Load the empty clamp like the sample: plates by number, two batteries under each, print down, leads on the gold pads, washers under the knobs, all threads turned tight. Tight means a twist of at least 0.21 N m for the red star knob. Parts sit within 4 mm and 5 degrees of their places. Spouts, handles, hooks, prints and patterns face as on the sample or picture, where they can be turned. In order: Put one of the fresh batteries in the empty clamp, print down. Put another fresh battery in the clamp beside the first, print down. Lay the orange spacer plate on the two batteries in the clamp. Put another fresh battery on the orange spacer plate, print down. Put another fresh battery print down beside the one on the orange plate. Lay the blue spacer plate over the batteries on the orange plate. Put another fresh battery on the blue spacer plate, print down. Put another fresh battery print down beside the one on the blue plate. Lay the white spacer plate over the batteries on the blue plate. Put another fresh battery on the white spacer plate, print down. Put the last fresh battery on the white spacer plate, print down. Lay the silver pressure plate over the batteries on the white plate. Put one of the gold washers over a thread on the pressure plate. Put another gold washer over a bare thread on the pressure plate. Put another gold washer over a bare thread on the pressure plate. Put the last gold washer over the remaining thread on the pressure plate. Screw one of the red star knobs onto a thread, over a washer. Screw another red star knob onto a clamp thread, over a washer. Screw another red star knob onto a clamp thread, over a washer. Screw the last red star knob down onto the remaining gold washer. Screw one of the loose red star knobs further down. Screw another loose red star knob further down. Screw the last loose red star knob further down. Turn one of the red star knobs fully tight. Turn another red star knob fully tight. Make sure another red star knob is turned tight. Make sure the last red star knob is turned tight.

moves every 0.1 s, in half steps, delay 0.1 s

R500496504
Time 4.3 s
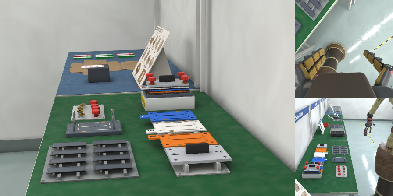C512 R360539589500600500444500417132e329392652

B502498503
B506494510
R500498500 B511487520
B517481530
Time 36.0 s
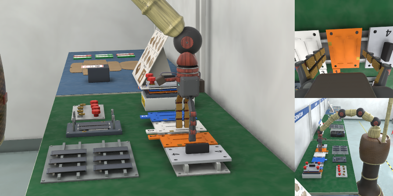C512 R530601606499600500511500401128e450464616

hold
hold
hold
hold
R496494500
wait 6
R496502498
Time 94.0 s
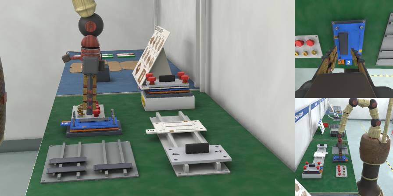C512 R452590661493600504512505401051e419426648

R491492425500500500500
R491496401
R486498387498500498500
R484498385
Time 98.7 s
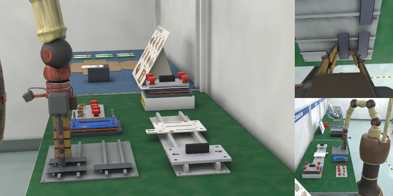C512 R442603573499600500511500401051e414435589

hold
hold
hold
hold
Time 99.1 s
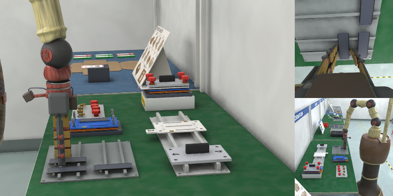C512 R442603573499600500511500401048e414435589

hold
hold
hold
R498500502500500500492
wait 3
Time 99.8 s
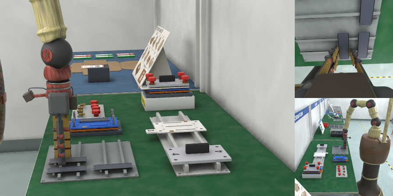C512 R442603573499600500512500401037e414435589

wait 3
R496492502
R498480504
R499454508
R501432518
R503428542
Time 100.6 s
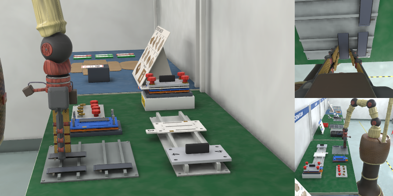C512 R442598573499600500512500401037e413432590

R507442567
R512466591502500502500
R515486605504500502500
R516496611504500502500
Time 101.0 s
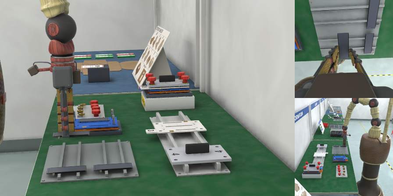C512 R443588588498600500511500401037e410422601

R516498613504500502500
R512498613506500504500
R512498613
R514498613506500502500
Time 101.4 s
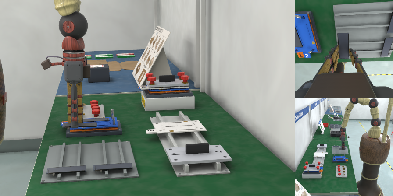C512 R447588611495600501511502401037e414421615

R514498613506500502500
R514498613506500504500
R514498611
R513500603504500502500
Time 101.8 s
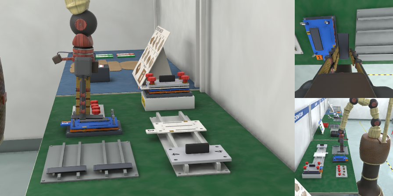C512 R450588634493600503511504401037e417421629

R512504589
R508518561
R504532534
R499538512
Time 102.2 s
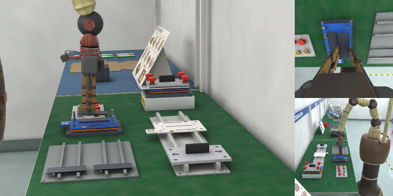C512 R452591651492600503511504401037e419424641

R500532500
R500516498
R498504498
hold
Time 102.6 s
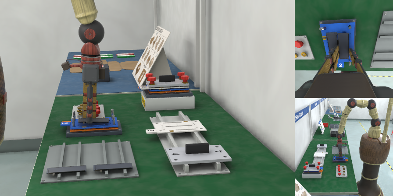C512 R452597652492600504511505401037e423429642

hold
R498496498
hold
R500496494
hold
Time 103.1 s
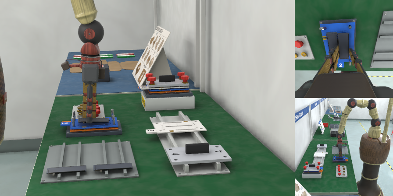C512 R452597652492600504511505401037e422429642

hold
hold
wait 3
R498502498
R498506498
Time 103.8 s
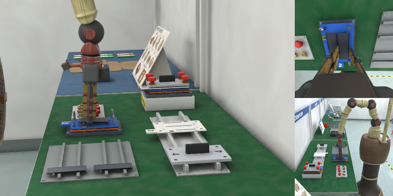C512 R452597651492600504511505401037e423429642

R498506498
R500502498
R502500496
R502498494502500500510
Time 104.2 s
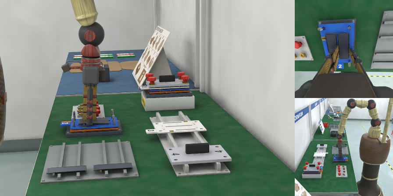C512 R453598651492600504511505401037e423431642

R502498496502500500507
hold
R498498498
hold
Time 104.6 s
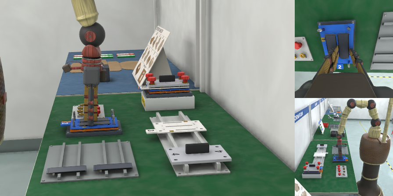C512 R453598651492600505511506401044e424431641

hold
hold
hold
R498486498
R498474498500500500540
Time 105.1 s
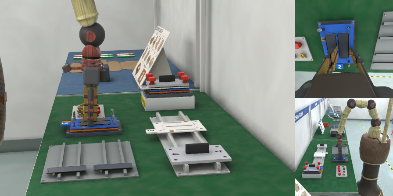C512 R453598651492600505511506401045e424431641

R500458498500500500540
R504450498500500500540
R520462495500500500540
R543480493500500500540
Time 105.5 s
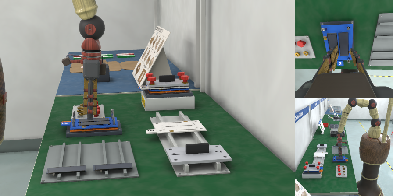C512 R453591651492600505511506401045e420425641

R571496487500500500540
R597498485498500498540
R610498482498500496540
R614496480496500496540
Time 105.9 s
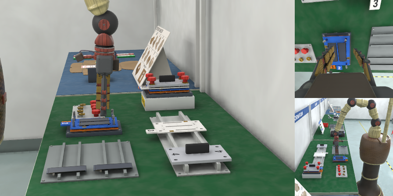C512 R467589649493600504511505401075e425428639

R614496480496500496540
R614496482496500494535
R614498482496500494500
R614498480496500494500
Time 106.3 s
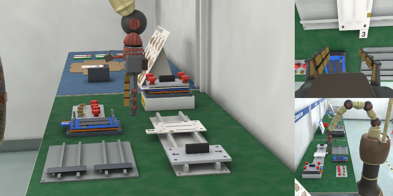C512 R491589645495600502511503401111e433435638

R614502480498500494500
R610508482498500494500
R595528485
R575546487
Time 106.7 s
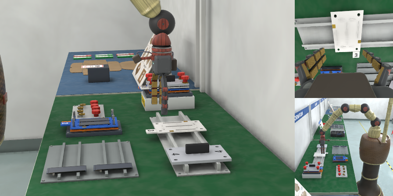C512 R515590642497600500511501401128e442447636

R543548491
R518534495
R502516500
hold
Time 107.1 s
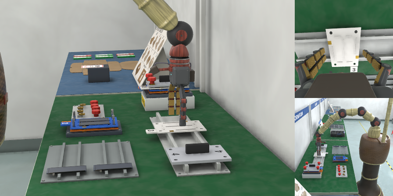C512 R526600640498600500511500401128e448460635

hold
hold
hold
hold
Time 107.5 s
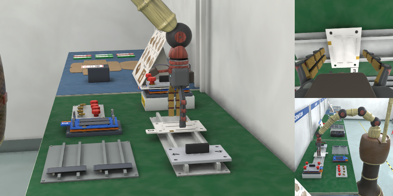C512 R526600640499600500511500401128e448461635

hold
hold
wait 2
R498498500
hold
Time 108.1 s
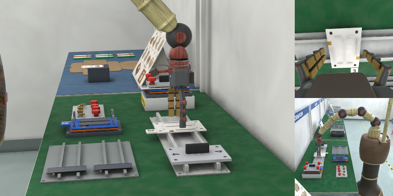C512 R526600640499600500511500401128e448461635

hold
hold
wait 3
R496494498
hold
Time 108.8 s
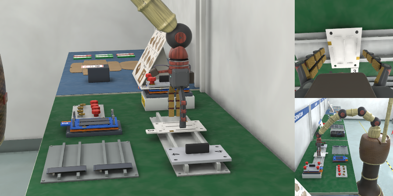C512 R526601640499600500511500401128e448461635

hold
hold
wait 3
R498502498
R498508496
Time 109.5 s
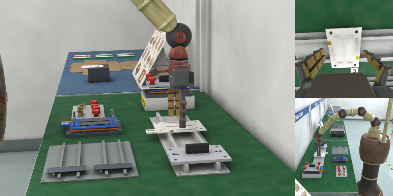C512 R526600640499600500511500401128e448461635

R496514494
R498512496
R498506498
R498500500
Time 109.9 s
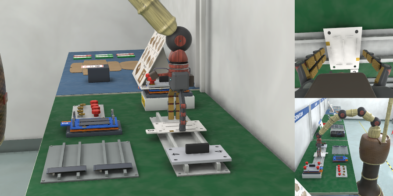C512 R526603639499600500511500401128e448463635

R498498500
R498498500500500498478
hold
R496496498500500500500
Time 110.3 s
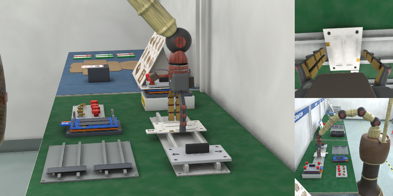C512 R526604640499600500511500401128e448464635

hold
hold
R498496500
hold
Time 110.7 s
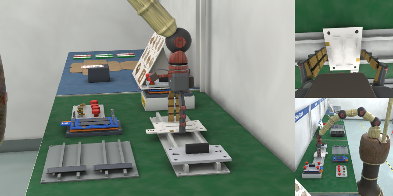C512 R526604639499600500511500401118e448463635

hold
hold
hold
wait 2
R498488498
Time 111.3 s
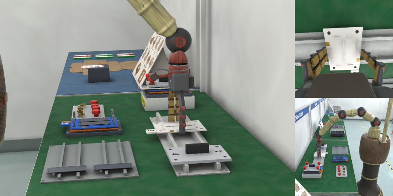C512 R526604639499600500511500401116e448463635

R498476498
R498454500
R494438502
R478442504
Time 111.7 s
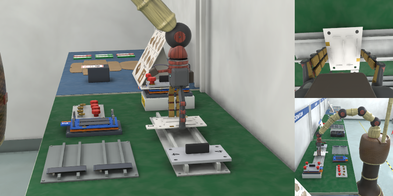C512 R526598640499600500511500401116e448460635

R457460509
R431482515
R410492522
R394496525
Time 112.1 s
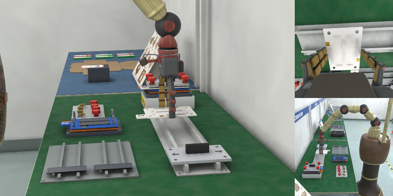C512 R516592642500600500511500401116e443449636

R390494526
R388494526
R388496524
R390498524
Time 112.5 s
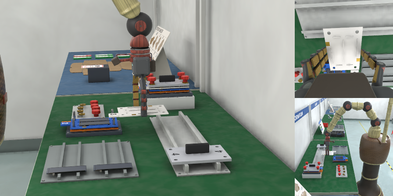C512 R493592648500600500511500401116e434438640

R390498526
R390496526
R390496524
R400496521
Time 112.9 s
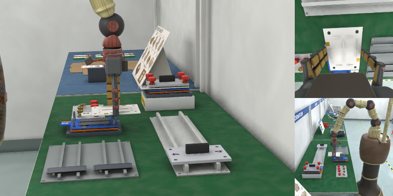C512 R471592653500600500511500401116e426430644

R413498518500500502500
R441500512
R468504506
R488504501
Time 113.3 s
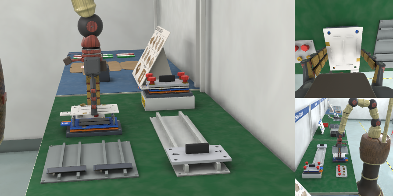C512 R456592657500600499511500401116e420426648

R494504500
hold
R498498498
hold
hold
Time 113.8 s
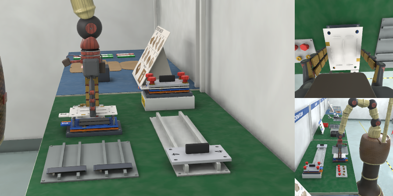C512 R455594657499600500511500401116e420427648

hold
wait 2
R500496498
hold
hold
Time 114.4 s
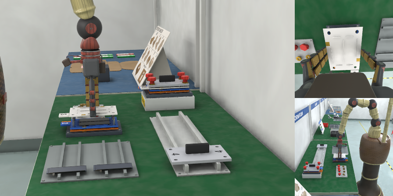C512 R455594657499600500512500401116e420427648

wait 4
R498498498
R498500498
R498504498
R498506498
R498506498
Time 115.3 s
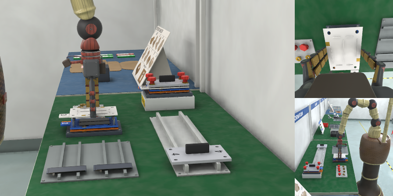C512 R455594657499600500512500401116e420427648

R498506498
hold
hold
hold
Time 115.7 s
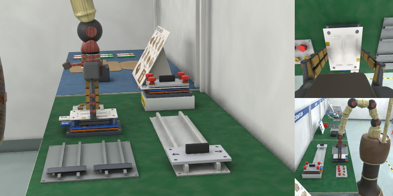C512 R455596657499600500512500401116e421429648

hold
R498504498
R498514500
R498518500
R500512498
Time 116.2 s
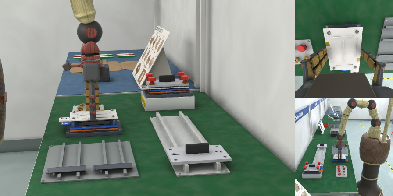C512 R455598657499600500511500401116e422430649

R498504498
R498498498
hold
hold
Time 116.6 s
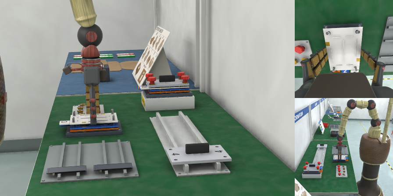C512 R455600657499600500511500401116e423432649

R498504498
R498510498
R498510498
R498504498
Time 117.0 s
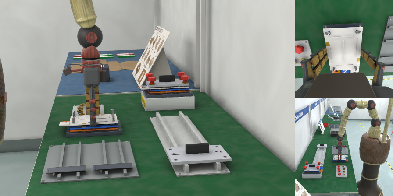C512 R455602657499600500512500401116e424433649

hold
R498500498
hold
hold
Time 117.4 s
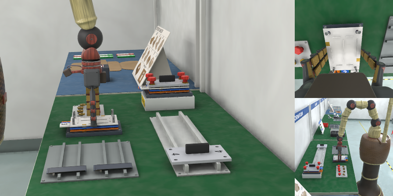C512 R455602657499600500511500401116e424434649

R498500498500500500511
hold
hold
hold
hold
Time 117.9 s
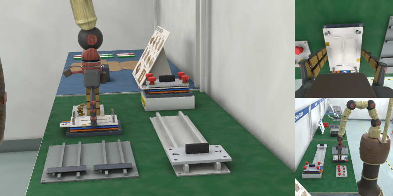C512 R455603657499600500511500401123e424434649

hold
hold
hold
R498488498
R498474498
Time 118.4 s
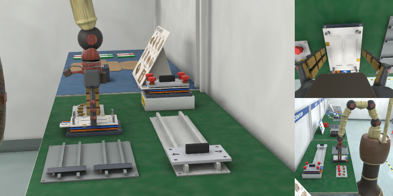C512 R455602657499600500511500401127e424434649

R498450498
R501436492500506500460
R506440476500524500460
R511460455500546500460
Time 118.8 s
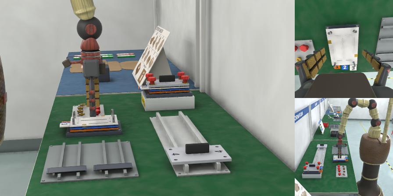C512 R455593656499600500508500400127e420427648

R517482425500572502500
R525494404500590500500
R528498390500598500460
R526496386498598500460
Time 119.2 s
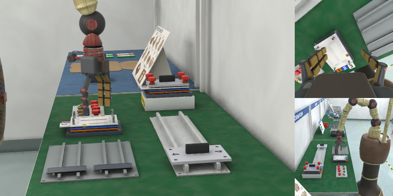C512 R460590641499600501456501410116e420424638

R526496386498598500460
R526498388498600500460
R528498386498600500460
R528498386498600500466
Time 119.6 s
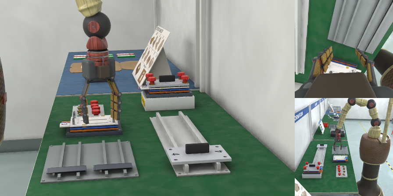C512 R465589618499600501408500461080e422425623

R528498386498600500500
R526498388498600500500
R528496388498600500500
R528498388498600500500
